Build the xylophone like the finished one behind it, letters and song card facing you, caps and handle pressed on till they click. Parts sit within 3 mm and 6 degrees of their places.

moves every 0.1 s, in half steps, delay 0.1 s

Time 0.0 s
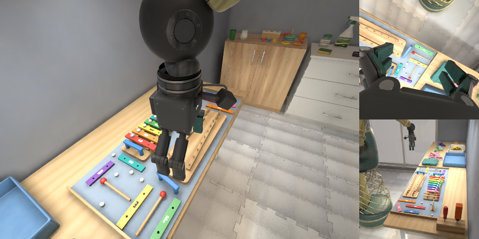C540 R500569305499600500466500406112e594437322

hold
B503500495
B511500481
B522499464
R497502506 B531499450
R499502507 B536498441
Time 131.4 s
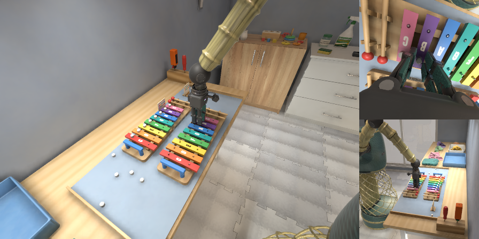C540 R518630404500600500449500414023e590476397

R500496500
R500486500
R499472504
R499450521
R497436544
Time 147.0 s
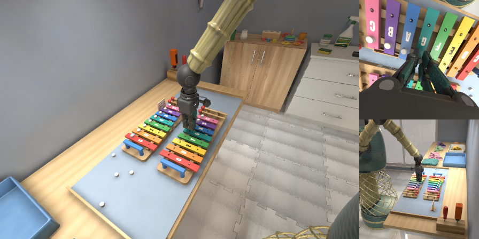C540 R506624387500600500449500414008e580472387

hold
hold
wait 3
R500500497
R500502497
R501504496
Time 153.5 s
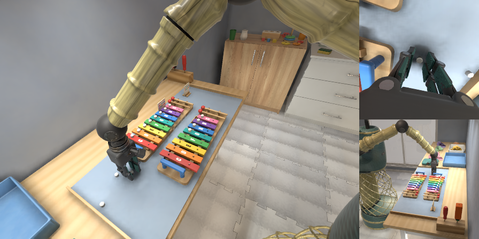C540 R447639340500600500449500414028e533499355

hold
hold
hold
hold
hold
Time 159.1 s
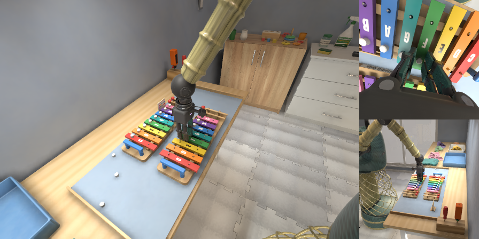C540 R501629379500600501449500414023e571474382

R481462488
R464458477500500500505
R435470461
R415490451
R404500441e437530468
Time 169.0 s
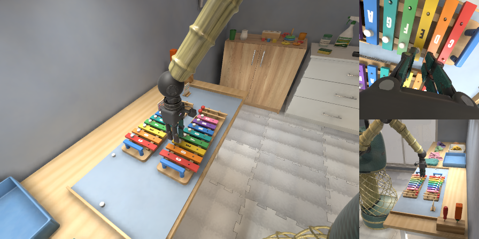C540 R489621370500600500449500414028e567472376

R385502486
R383500487
R385500486
R383500484
R383502484e437566474
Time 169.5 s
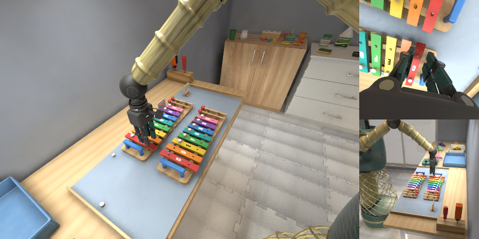C540 R459620366501600500449500414029e551486371

R383502484e438572473
R386506487e438578467
R399516488
R423540492
R450554495
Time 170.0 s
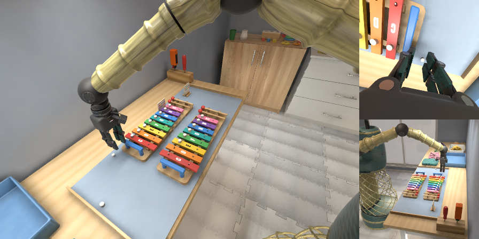C540 R429622362501600499449500414029e534506363

R477548498
R494532500
R501514499
hold
hold
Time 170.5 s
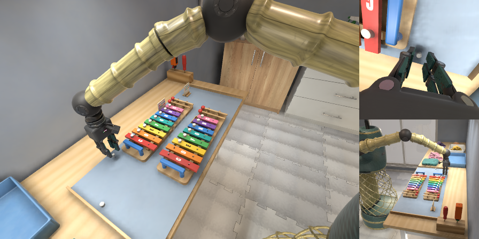C540 R422632362500600500449500414029e528518360

hold
R501512501
R501524501
R500530500
R500528500
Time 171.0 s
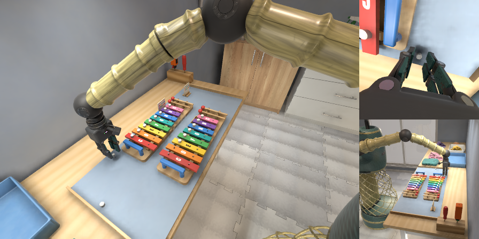C540 R422635362500600500449500414029e528519360

R500520500
R500512500
hold
hold
R500498500500500500471
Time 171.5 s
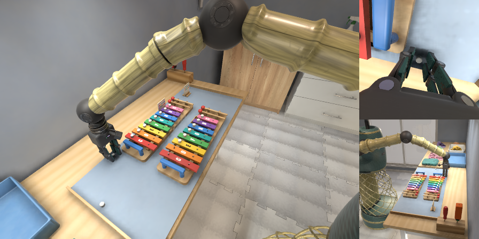C540 R422639362500600500449500414029e527522360

hold
hold
hold
hold
hold
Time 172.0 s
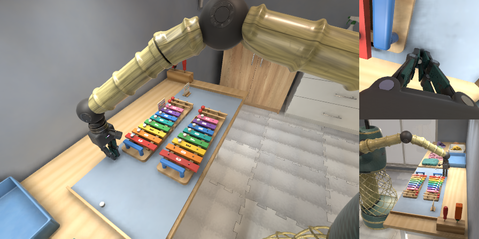C540 R422639362500600500449500414009e527522360

R501488499
R503470500
R504440501e514462508
R513418501e523442510
R538420500e536422514
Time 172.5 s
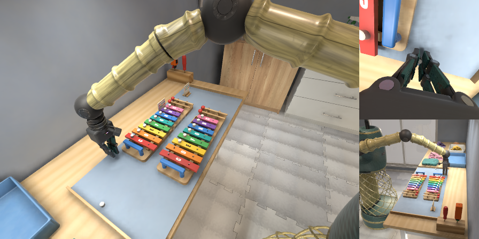C540 R423633362500600500449500414008e528517360

R569440499e549410521
R602466502e562406530
R625486501e569410534
R636498501e572418531
R639500501e570422524
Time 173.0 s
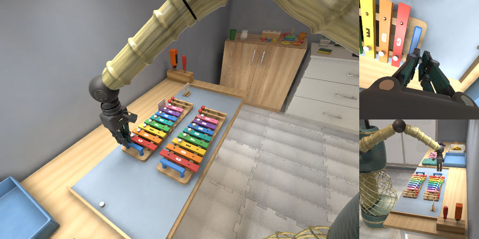C540 R444619362499600500449500414008e543493366

R639500501e569428520
R636502501e566436517
R622512501e554452512
R603522500e539468509
R569528499e517488505
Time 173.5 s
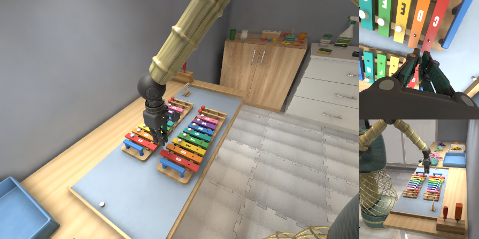C540 R479620362499600500449499414008e561474371

R535524500
R513516501
hold
hold
hold
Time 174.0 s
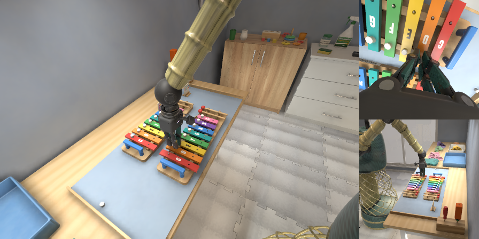C540 R489625363500600500449500414008e563473372

hold
hold
R501500499
hold
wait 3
R501502496
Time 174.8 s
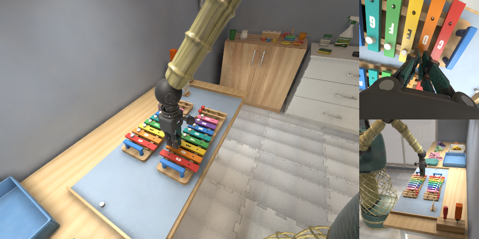C540 R489625363500600500449500414008e563473372

R501506496
R501510499
R500510500
R500510500
R500510500
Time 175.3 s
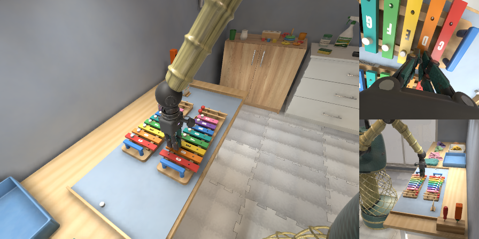C540 R490627362500600500449500414008e562474371

R501510499
R501510499
R501510499
R501512499
R501516499
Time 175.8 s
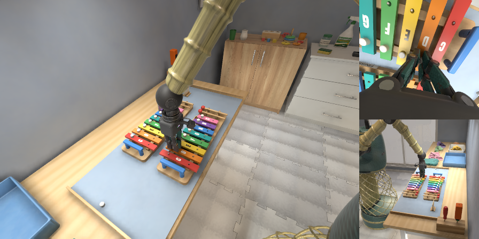C540 R490629362500600500449500414008e560475371

R501520499
R501524499
R501526499
hold
hold
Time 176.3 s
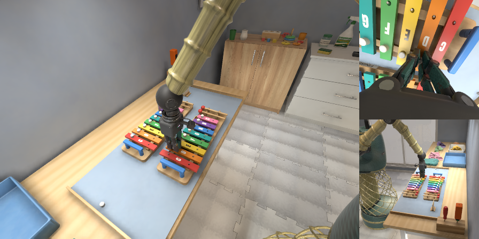C540 R490629362499600501449500414008e560475371

R501514499
R501504499
R501502499
R501500499500500500515
hold
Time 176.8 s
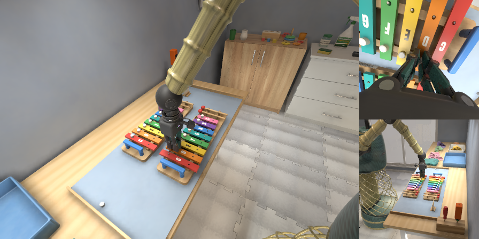C540 R490629362500600500449500414008e560475371

hold
hold
R500498500
R499488499
R496474496500498500500
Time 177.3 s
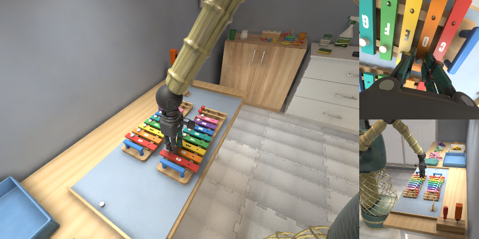C540 R490629362500600500449500414023e560475370

R481460485500488500500e516490509
R462456467499474499505e509498508
R434472444499456499500e480518498
R412492427500440500500e456540492
R399500417500432500500e442554489
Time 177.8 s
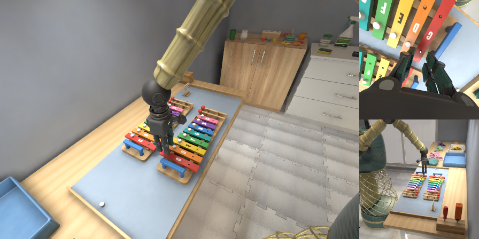C540 R479620353500600500472500404028e561474371

R399502415500432500500e439562487
R399504415499430501500
R398512413499430501500
R398526413499430501500
R399538415500430503500e426594462
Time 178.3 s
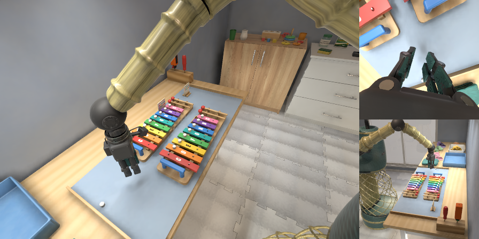C540 R451622330501600500537500407028e543491366

R408544423500438503500e435594461
R424542435499448501500
R450530457500466503500
R474516478500482503500
R491504492
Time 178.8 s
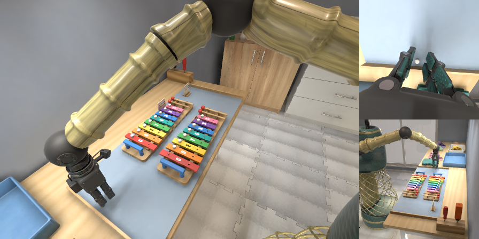C540 R432631313501600500574499433028e527513355

hold
hold
R500500500
hold
hold
R501512499
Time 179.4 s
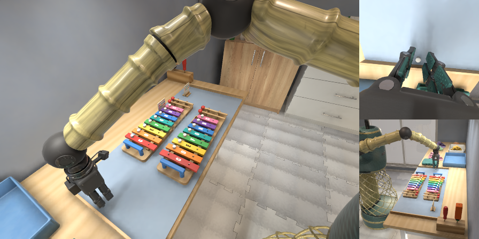C540 R431632313500600500575500434028e527514355

R501524499500498500500
R501532499
R500530500
R501522501
R501512501
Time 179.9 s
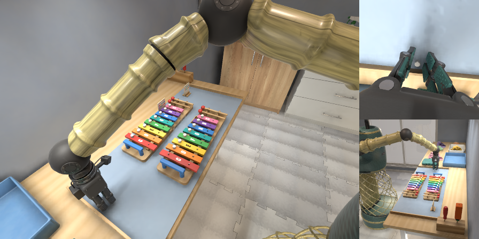C540 R431638313500600500576500435028e525518354

hold
hold
R500500500500500500471
hold
hold
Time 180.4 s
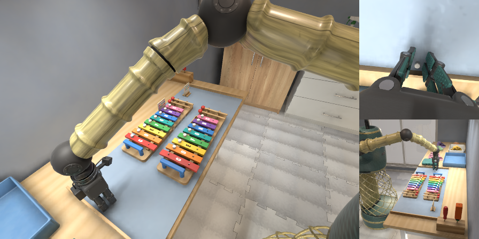C540 R432639313500600500576500435020e525519354

hold
hold
hold
R501486501500502500500
R509470505500506500500e512478511
R526440519500520500500e528446523
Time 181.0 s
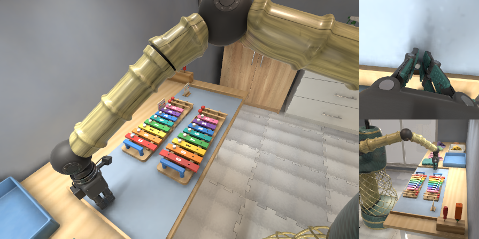C540 R432638313500600500575500434013e525518354

R548418534500534500500e545416531
R570420548500550500500e559402536
R587440559499560499500
R592466566500566497500
R593488567500568497500
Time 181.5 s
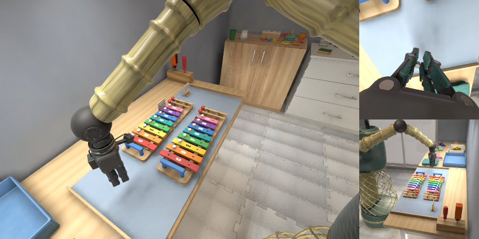C540 R448620325499600500542500409013e538496362

R594498566500568497500e554436518
R596500564501568499500e556440516
R594500566501568499500e553442508
R593502565500568497500
R583510558500560497500
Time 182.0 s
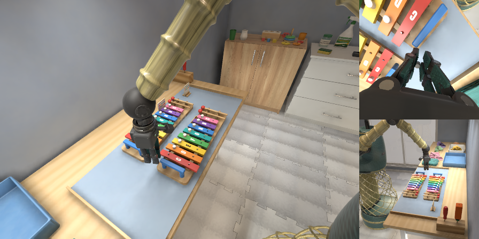C540 R474620343499600500480500402013e554478366

R570520548501550499500
R545526534500534500500
R523524516500518500500
R509514505
hold
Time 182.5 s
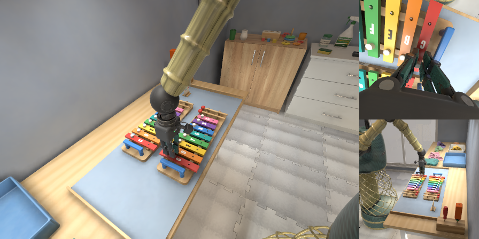C540 R487625352500600500448500414013e559472365

hold
R500500500
hold
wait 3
R497502500
R497506500
